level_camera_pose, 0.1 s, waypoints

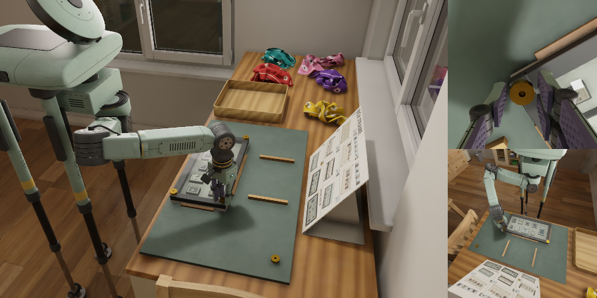R -16 855 896, 0 100 0, -71 0 71, 32. Base. Camera 922, -1 59 81, 100 2 0
R496714474500600500429500571032 B500500500

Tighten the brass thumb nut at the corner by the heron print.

R496714474500600500404500527032
